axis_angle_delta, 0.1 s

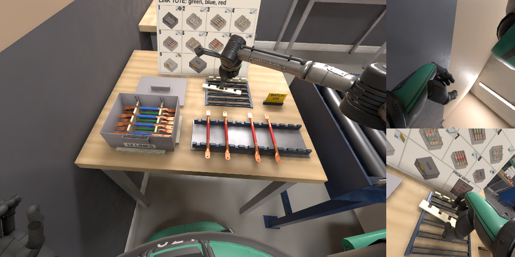R 644 -234 42, 0 0 -100, 91 -42 0, 25, tips 16 18 109, 17 72 107, 6 44 74, -10 40 65, -22 39 59. L 205 245 193, 65 -45 61, -16 -87 -46, 21, tips 15 -29 124, 21 -64 126, 4 -65 125, -12 -65 122, -28 -67 110. Base. Head -10 49. Camera 114 -13 481, 58 -11 -81, -17 -99 1

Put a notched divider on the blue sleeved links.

right position: 0.0 -0.1 -0.2; rotation: -0.22 -0.92 -0.32 0.2; thumb: 0.0 0.1 -0.1; index: 0.0 -0.2 0.0; middle: 0.0 0.0 -0.1; ring: 0.0 0.0 -0.1; little: 0.0 0.0 -0.1
left position: 0.0 0.0 0.0; thumb: 0.0 0.0 0.0; little: 0.0 0.0 0.0
base: 0.0 0.0 0.0
